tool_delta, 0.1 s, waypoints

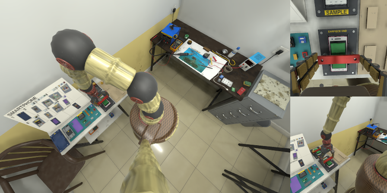R -393 858 298, 0 100 0, 69 0 72, 115. Camera 1736, 0 93 36, 100 0 0

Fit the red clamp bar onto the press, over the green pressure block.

R500500503500500501497
